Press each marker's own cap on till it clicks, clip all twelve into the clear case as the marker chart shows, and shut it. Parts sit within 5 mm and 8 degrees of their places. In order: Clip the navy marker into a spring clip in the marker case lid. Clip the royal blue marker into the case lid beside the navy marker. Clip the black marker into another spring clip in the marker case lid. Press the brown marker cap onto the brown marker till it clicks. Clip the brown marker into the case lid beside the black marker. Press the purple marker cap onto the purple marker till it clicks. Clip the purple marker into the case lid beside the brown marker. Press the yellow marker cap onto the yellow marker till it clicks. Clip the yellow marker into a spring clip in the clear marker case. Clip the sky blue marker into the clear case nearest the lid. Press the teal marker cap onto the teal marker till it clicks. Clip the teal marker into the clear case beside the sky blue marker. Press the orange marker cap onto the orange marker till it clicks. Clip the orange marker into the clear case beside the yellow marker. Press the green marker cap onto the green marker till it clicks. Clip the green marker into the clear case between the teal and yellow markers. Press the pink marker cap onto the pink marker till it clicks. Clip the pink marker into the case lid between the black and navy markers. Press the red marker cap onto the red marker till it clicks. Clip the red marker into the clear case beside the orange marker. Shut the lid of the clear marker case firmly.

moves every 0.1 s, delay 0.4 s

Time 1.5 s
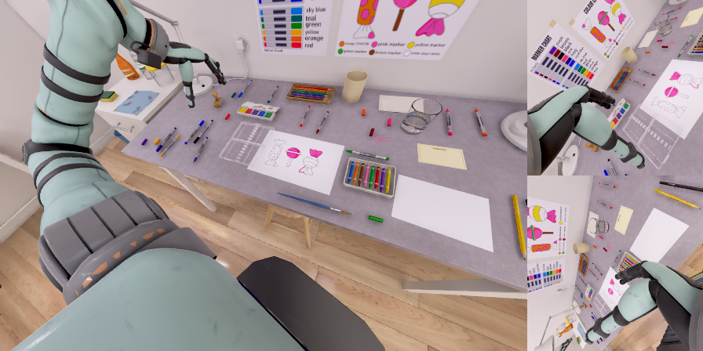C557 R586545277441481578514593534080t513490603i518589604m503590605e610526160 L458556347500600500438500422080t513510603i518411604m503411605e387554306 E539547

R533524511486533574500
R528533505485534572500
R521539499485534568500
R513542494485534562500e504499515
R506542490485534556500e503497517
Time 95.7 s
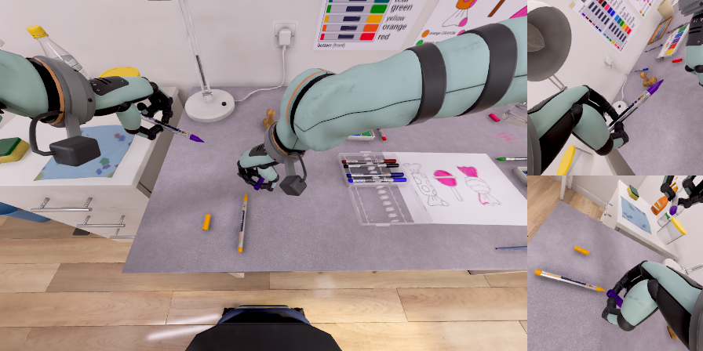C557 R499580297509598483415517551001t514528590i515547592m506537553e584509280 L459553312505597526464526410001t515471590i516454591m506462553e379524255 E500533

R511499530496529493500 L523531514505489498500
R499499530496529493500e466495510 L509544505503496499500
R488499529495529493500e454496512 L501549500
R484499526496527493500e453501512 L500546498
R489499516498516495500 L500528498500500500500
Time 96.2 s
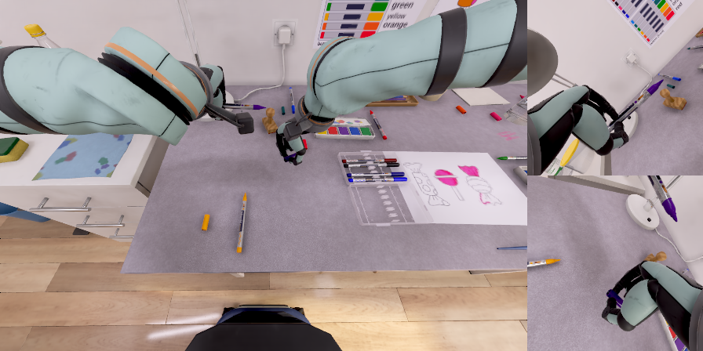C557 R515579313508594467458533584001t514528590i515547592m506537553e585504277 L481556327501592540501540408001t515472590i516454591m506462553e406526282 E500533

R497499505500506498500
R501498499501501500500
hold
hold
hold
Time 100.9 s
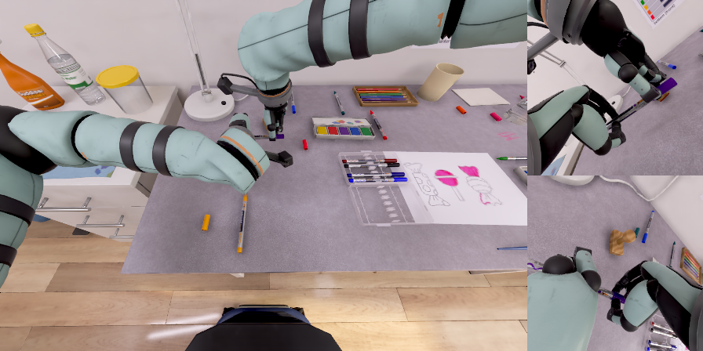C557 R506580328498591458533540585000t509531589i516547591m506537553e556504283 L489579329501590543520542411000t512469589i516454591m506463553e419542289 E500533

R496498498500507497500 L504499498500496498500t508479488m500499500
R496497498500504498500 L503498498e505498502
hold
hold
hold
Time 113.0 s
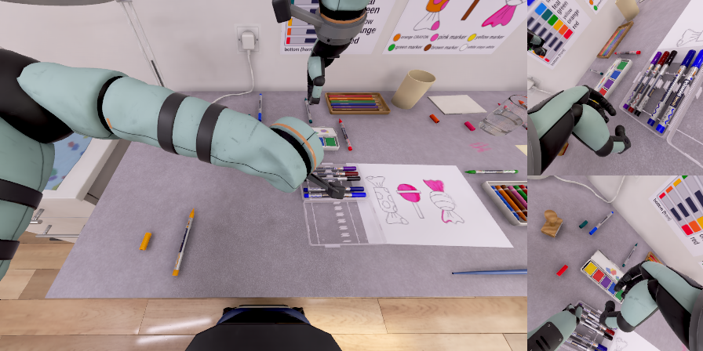C557 R523555327498591458513542590010t514523590i514556591m505536563e577496274 L519586308505600500470501405011t514477590i514444592m505463562e436528291 E500533

L443496483500524502500
L444496483499524501500
L444496483499524501500
L443495484500524501500
L443495484500524501500
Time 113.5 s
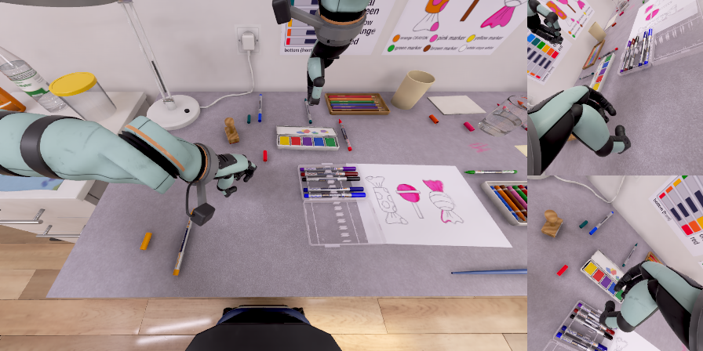C557 R523555327498591458513542590010t514523590i514556591m505536563e578496274 L484585298502600499427501431011t514477590i514444592m505463562e396530276 E500533

L443495484500524501500
L444495484500524501500
L444495484500525501500
L448495484500523501500
L468496490500514500500
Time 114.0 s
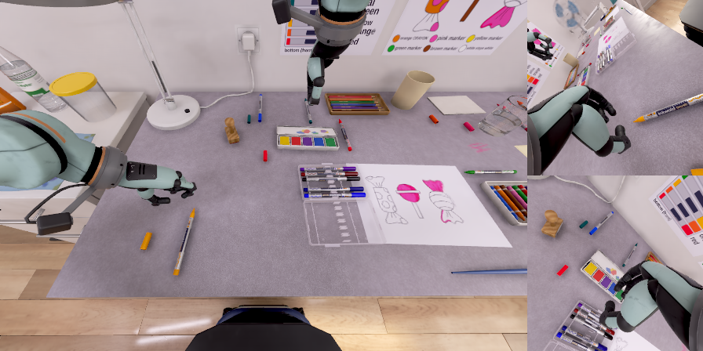C557 R523555328498591458513542590010t514523590i514556591m505536563e578496275 L453583289501600499405500470011t514477590i514444592m505463562e373526244 E500533

L489498496
L499499499499501501500
hold
hold
hold
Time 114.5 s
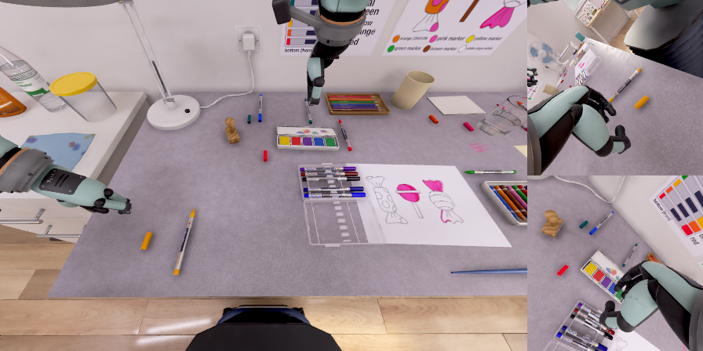C557 R523555328498591458513542590010t514523590i514556591m505536563e578496275 L429582283501600500400501504011t514477590i514444592m505463562e370521225 E500533

hold
L501499499
L502499499
hold
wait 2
B497497500
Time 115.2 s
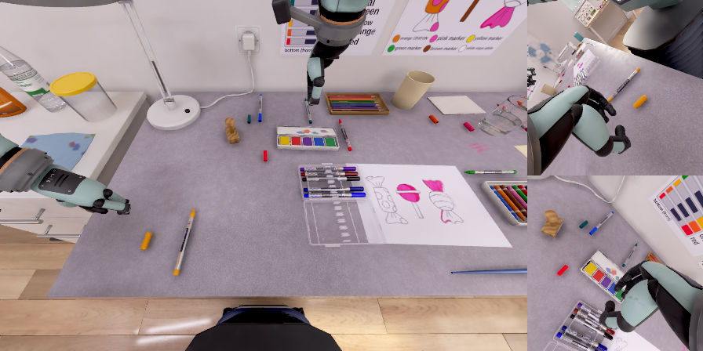C557 R523555328498591458513542590010t514523590i514556591m505536563e578496275 L429582283500600499400500505011t514477590i514444592m505463562e370521225 E500533

B488489500
B478479501
B473475502
B477478501
B487488500
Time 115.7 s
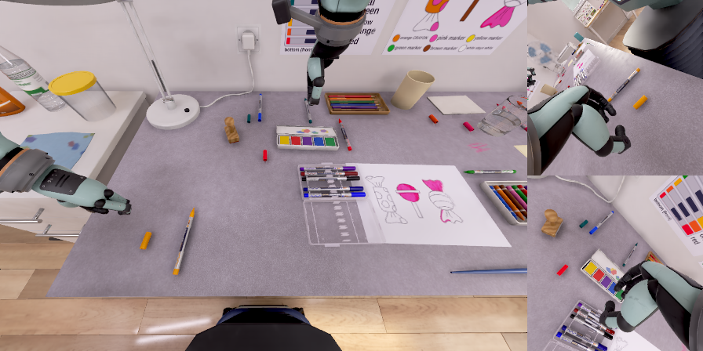C557 R524555327499591458513542590010t514523590i514556591m505536563e578496274 L429582282500600499400500505011t514477590i514444592m505463562e370521225 E500533

hold
hold
hold
hold
hold
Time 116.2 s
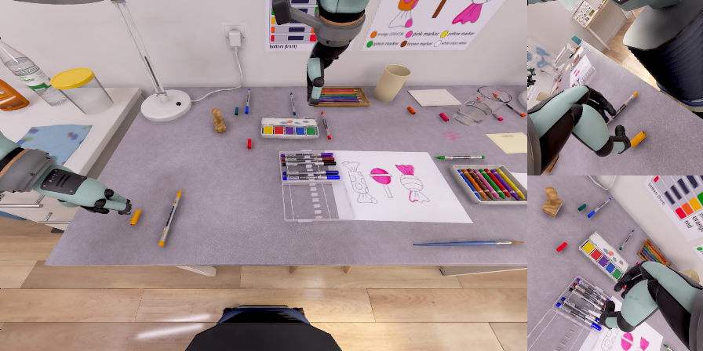C556 R523555329498591458513541590010t514523590i514556591m505536563e576497277 L428581284499600500400499505011t514477590i514444592m505463562e368522228 E500533

hold
hold
L500500501
hold
L501498498
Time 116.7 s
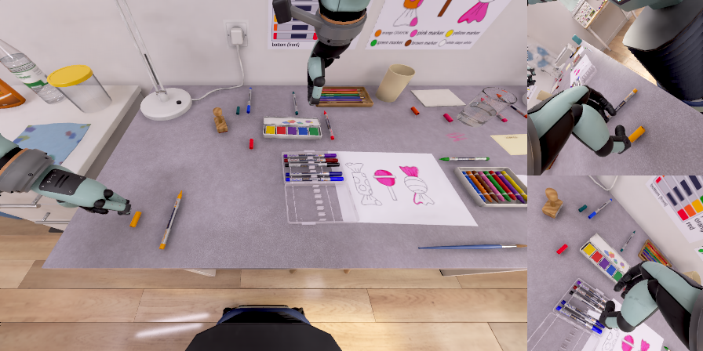C557 R523555328498591458513542590010t514523590i514556591m505536563e577496275 L429582283500600500400500505011t514477590i514444592m505463562e370522226 E500533

L501511498
L501530499
L500535499
L500527499501500500500
L500517499
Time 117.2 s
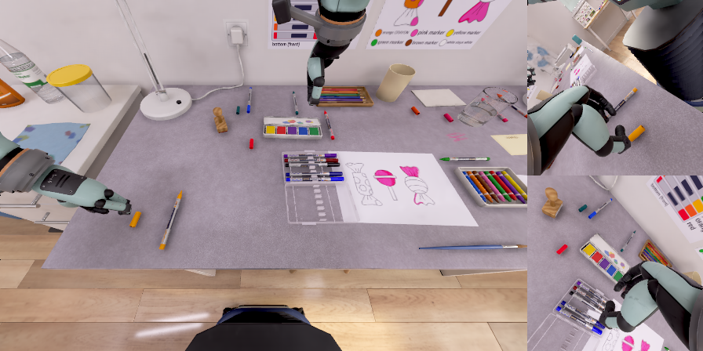C557 R523555328498591458513542590010t514523590i514556591m505536563e578496275 L429583283500600500400500505011t514477590i514444592m505463562e370522225 E500533

L501509498
L501504498
R501499499
hold
hold
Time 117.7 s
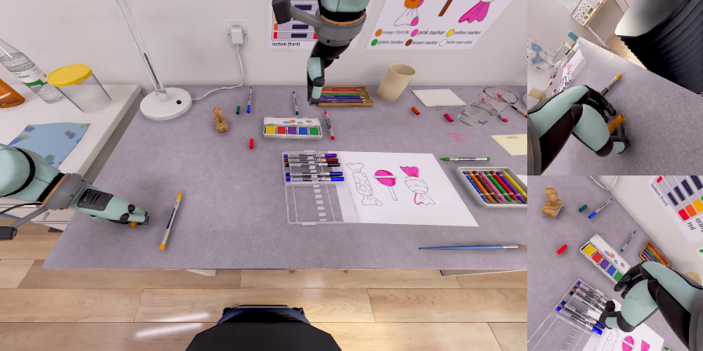C557 R523555328498591458513542590010t514523590i514556591m505536563e578496275 L429597282500600500400500505011t514477590i514444592m505463562e370525229 E500533

Rt500501500 Li500501501
Rt500502500i500498500m500500499 Lt500496501i500504501
Rt500500501i500499500
Rt500501500 Li500504500
Lt501497500i501505501
Rm500500501 Li501505500
Lt500503500
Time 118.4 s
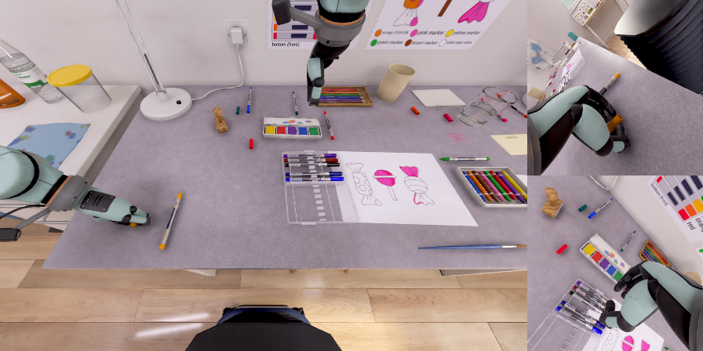C557 R523555328498591458513542590009t514524590i514555591m505536562e577496275 L429598282500600500400500505008t514475591i515446591m505463562e369525230 E500533

Rt500499500 Lt500503500i499500500
Rt500499500 Lt500500499i500501499
Lt501496498i501504498m500500498
Lt501494498i501505498m500500497
L501496500
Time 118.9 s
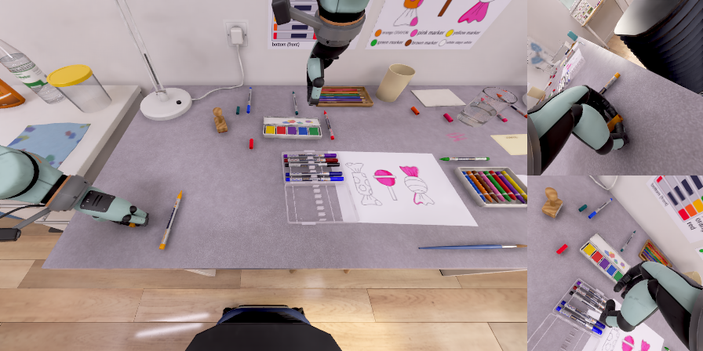C557 R523555328498591458513542590008t514525590i515555591m505536563e577496275 L429598282500600500400500505004t514474590i516451591m505463562e369525230 E500533

L501492500i500505499m500500497
L501485499t501495498
R501499498 L501478498i501505498m500500497
R488505489502491502500 L499479499500497500500t500494498i501506497
R470513476505478505500 L496486500500492500500m500500497
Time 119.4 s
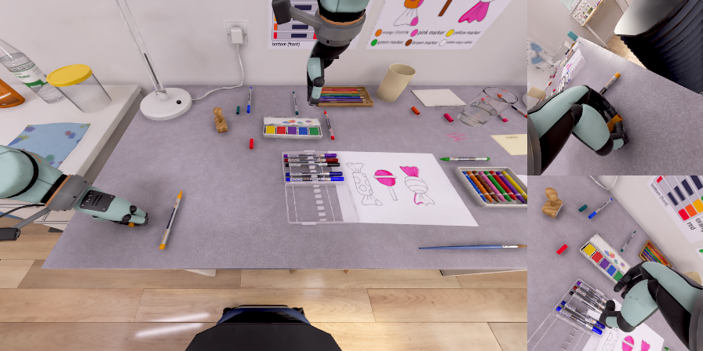C557 R523555328498591458513542590009t514524590i515555591m505536563e578496275 L429598282500600500400500505002t515472590i516452591m505463559e370525230 E500533

R461517469506471506500 L495490501500490500500
R459518467506470507500 L495491501500490500500
R458518466506470507500 L496491500500490500500t501494498m500499498
R458518466506470507500 L496491500500489500500
R459519466506470507500 L495491500500489500500
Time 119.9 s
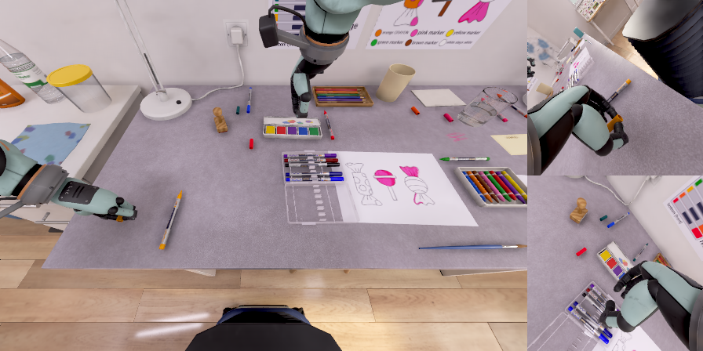C557 R515559321503593463492538592009t514524590i515555591m505536563e578497275 L428590283500600500400500497001t514472590i515453591m505463555e370522226 E500533

R459519467506470508500 L495492500500490500500
R459519466506469508500e481521515 L495492500500490500500
R459519466506469507500 L495491501500489500500e500500492
R459518466506470507500 L495491500500489500500e501500492
R459520467506470507500 L496491500500490500500
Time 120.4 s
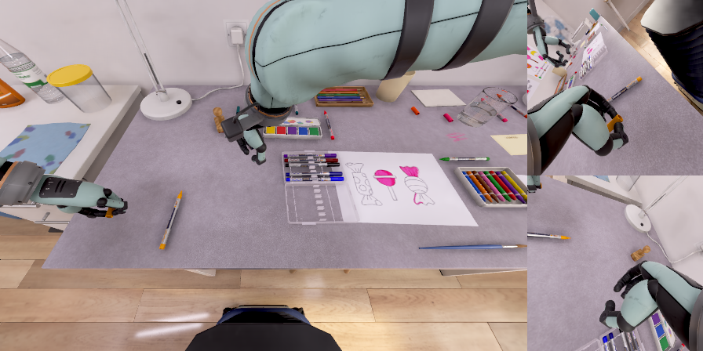C557 R492570304510597478438523575009t514524590i515555591m505536563e575504281 L425585283500600500403500477002t514472590i515453591m505462553e370519219 E500533

R460519467506469508500 L496490501500490501500
R460518467506470508500 L495491500500489500500
R472512476504479506500 L497494500500493500500
R489505489 L499497499
R499500498500498501500 L501498499500499500500
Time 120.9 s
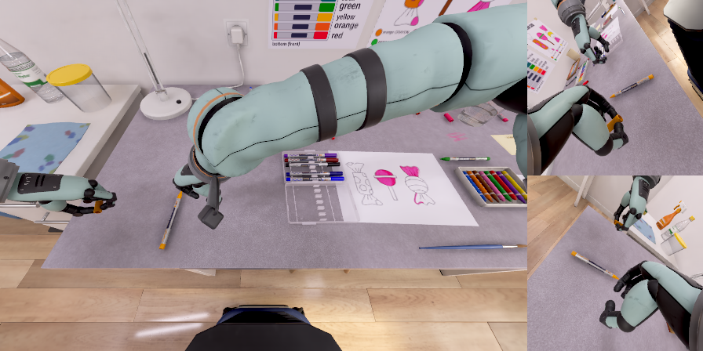C557 R471580288507600493407509535009t514524590i515555591m505536563e562516288 L422581284500600500408500460002t514472590i515453591m505462553e371517213 E500533

hold
R501499499
hold
B500506500
B501518499
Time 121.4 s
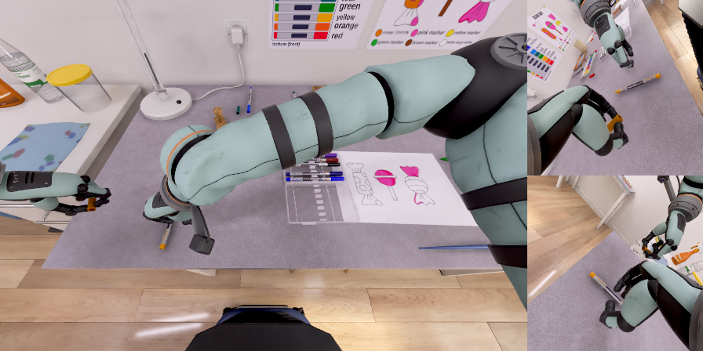C557 R459586279500600500400500505009t514524590i515555591m505536563e553526291 L420579284500600500413500450002t514472590i515453591m505462553e372515210 E500533

B502527499
B502526499
B501515500
hold
hold
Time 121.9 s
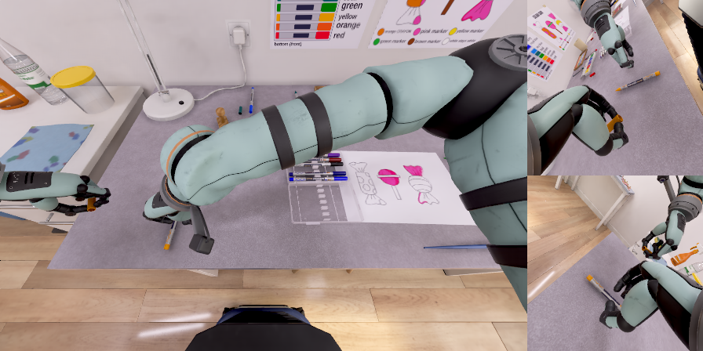C557 R458586279499600500400499505009t514524590i515555591m505536563e553526291 L420579284499600500413499450002t514472590i515453591m505462553e372516210 E500533

hold
hold
hold
hold
hold
